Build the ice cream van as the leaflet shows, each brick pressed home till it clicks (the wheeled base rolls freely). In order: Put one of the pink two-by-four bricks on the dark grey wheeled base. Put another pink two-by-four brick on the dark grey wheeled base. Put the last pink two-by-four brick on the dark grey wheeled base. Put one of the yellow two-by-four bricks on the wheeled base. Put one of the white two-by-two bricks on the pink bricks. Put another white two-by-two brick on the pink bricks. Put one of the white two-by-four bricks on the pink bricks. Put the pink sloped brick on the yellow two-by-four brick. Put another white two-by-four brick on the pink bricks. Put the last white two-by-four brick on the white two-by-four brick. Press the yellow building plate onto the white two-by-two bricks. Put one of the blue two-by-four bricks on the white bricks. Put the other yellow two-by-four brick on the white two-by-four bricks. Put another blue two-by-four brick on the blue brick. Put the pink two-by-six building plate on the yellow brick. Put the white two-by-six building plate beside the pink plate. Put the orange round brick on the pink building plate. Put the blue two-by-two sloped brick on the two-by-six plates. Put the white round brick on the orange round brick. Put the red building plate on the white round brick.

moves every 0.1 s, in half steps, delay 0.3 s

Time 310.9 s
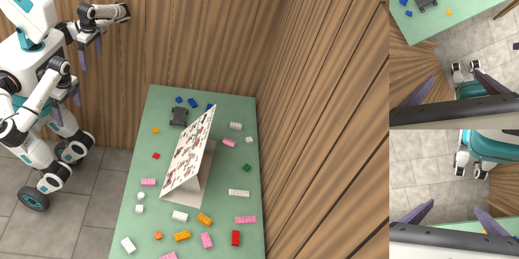C548 R396797524500600501533499594128e364764465 L407783601500600500467500405128e433750662

hold
R500496500 L500496500
R500484500e500484500 L500484500e500484500
R500470500e500470500 L500470500e500470500
R500460500e500460500 L500460500e500460500
R500450500e502454501 L500450500e498454499
R500450500e502454501 L500450500e500454497
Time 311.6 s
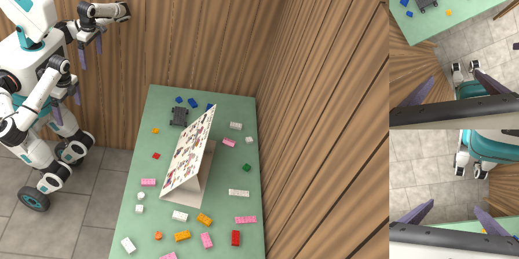C548 R396794524500600501533499594128e364762465 L407780601500600500467500405128e433749662

R499456502e502456501 L500456500e501458498
R500458500e500456500 L500458500e500458500
R500460500e500460500 L500460500e500458500
R500460500e500460500 L500460500e500458500
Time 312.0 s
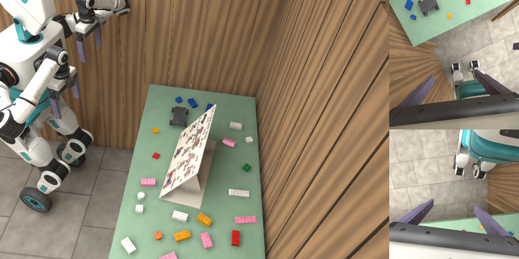C548 R396784524500600501533499594128e364752465 L407769601500600500467500405128e433739662

R500458500e500458500 L500460500e500458500
R500458500e500458500 L500458500e500458500
R500462500e500460500 L500462500e500460500
R500472500e497464497 L500470500e500464503
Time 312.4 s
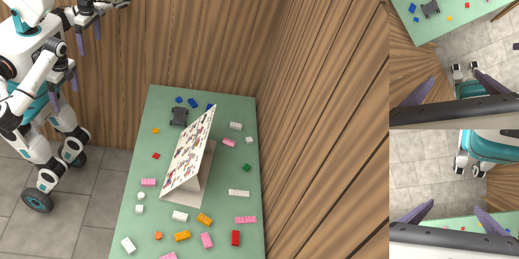C548 R396774524500600501533499594128e364743465 L407760601500600500467500405128e433730662

R500486500 L500486500e502480501
L500496500
hold
hold
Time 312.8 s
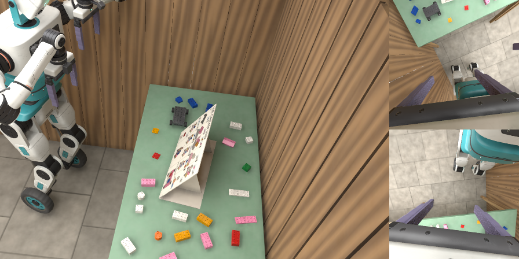C548 R396767524500600501533499594128e364734465 L407753601500600500467500405128e433721662

hold
R500498500
B500500495
B500500484
B500500468
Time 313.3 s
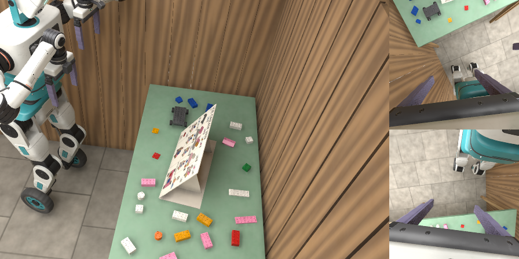C548 R396767524500600501533499594128e364733465 L407753601500600500467500405128e433720662

B500500453
L500500497 B500500442
R498500499 B500500436
B500500433
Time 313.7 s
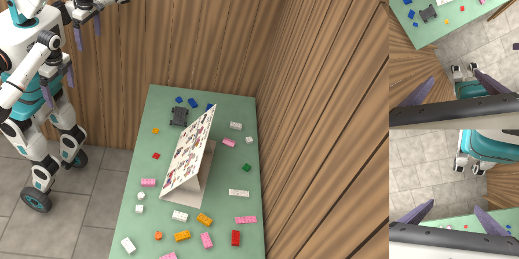C548 R391767520500600500539500592128e357733464 L407753596500600500461500408128e437720657

B500500434
B500500439
B500500449
B500500461
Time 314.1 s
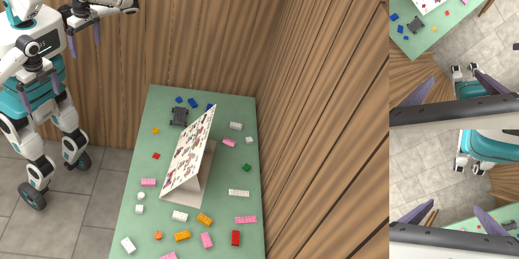C548 R376767509500600500557499582128e332733461 L407753580500600500443500418128e448720635

B500500476
B501500491
L500500503 B506500499
B515500501
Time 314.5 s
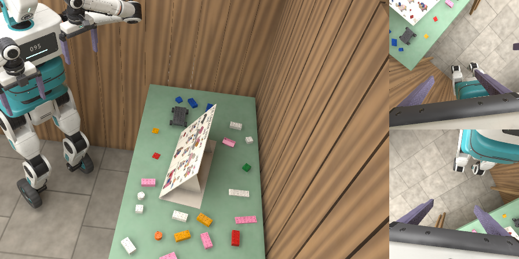C548 R363767504501600501568499573128e311733462 L404753569500600500432500427128e453720616

R504500498 B525500500
B535500499
B544500499
B551500499
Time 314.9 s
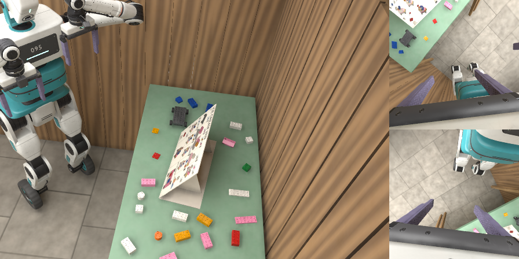C548 R366767501501600500569499573128e311733461 L407752567500600499431500427128e456720612

B557500499
B561500499
B564500499
B566500499
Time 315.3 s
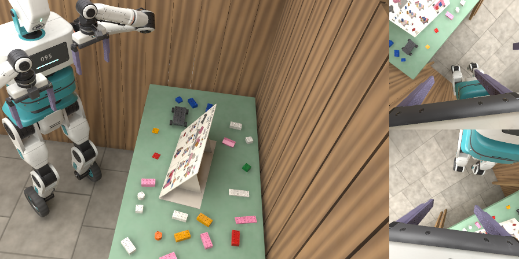C548 R381767486501600500569499572128e325733448 L422753552500600500431500427128e469720599

B566500499
B564500499
B561500499
B557500499
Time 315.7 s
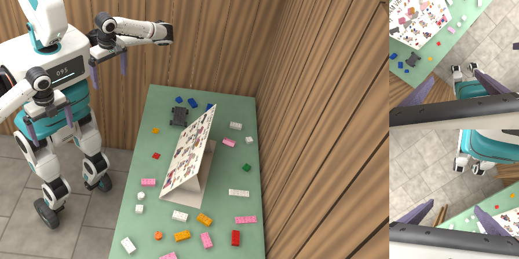C548 R402767466500600500569499572128e345733429 L443753532500600500431500428128e490720579

B551500499
B544500500
B536500500
B526500500
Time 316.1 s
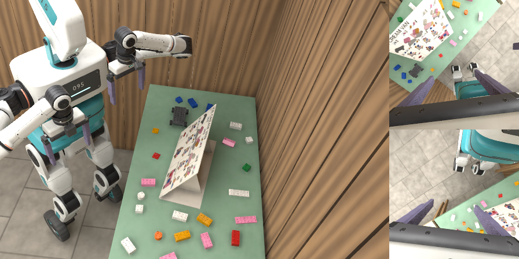C548 R421767448500600501569499572128e364733410 L462753513500600500431500428128e510720560

B516500499
B507500500
B501500503
B499500509
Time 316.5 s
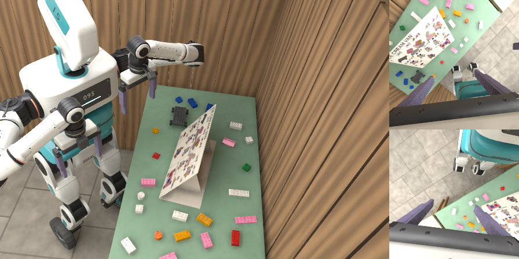C548 R431767437500600501569499572128e376733398 L473753503500600500431500428128e522720548

B500500517
B501500525
B501500531
B500500537
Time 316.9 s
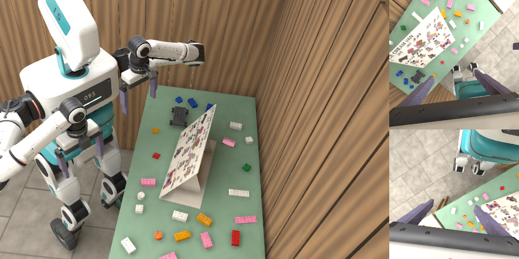C548 R433767438500600500568499573128e379733397 L473753504500600500432500427128e523720548

B500500544
B500500550
R502500501 L502500501 B500500556
B500500561
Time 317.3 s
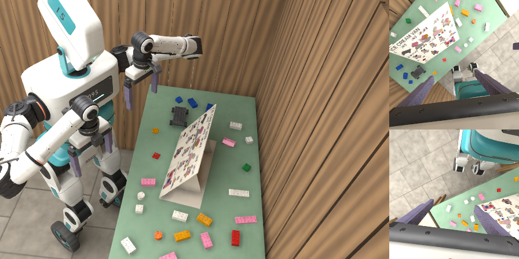C548 R442767441500600501560499580128e391733395 L475753511500600500440500420128e520720559

B500500566
B500500569
B500500573
B500500576
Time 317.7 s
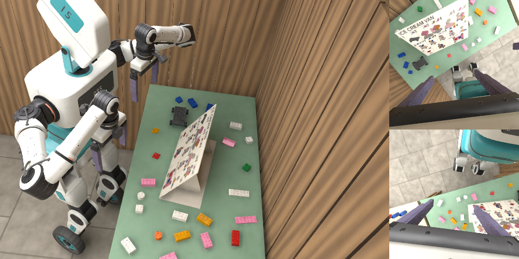C548 R456767450500600501545499589128e413733396 L477753525500600500455500410128e513720580

R502500501 B500500578
L499500502 B500500580
B500500581
B500500582
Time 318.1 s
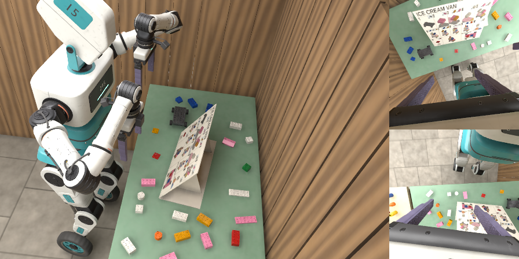C548 R472767465500600501523499597128e442733402 L475753543500600500477500403128e497720603

B500500582
B500500580
B500500578
B500500577
